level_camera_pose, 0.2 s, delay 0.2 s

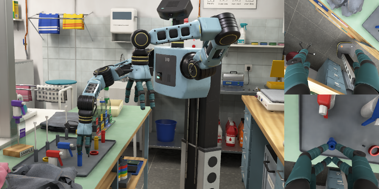R -251 523 1572, -5 100 0, -1 0 100, 14, tips 19 -14 130, 19 16 131, -19 8 128, -19 -7 128. L -5 237 1261, 0 100 0, -44 0 90, 112, tips 19 66 131, 19 -66 131, -19 -66 131, -19 66 131. Base. Camera 599, 0 16 99, 100 -2 0
R437631643495600500499500600014t500500500i500500500m500500500r500500500 L499559565500600500456500590112t500500500i500500500m500500500r500500500 B500500500

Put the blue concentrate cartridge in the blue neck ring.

R437613648495600501502499600000t500505498i500491497m500499500
